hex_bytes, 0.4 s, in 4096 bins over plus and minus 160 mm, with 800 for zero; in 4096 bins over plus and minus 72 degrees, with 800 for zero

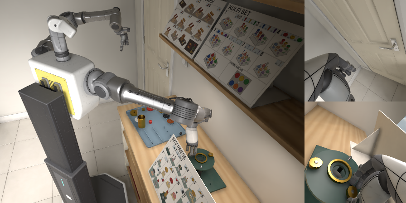R 241 964 827, 0 100 0, -11 0 -99, 28, tips 15 28 134, 26 73 136, 7 72 135, -11 43 71. L -206 595 1514, 0 100 0, -16 0 -99, 104, tips 9 10 133, 25 -112 135, 6 -113 135, -11 -113 131. Base. Camera 1083, 0 59 81, 100 -1 0

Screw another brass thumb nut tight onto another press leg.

7F680981A8017FA39ABAF8008008008008008008008008008008008007FC8037FE800800800000800800800800800800800800800800800800800800800
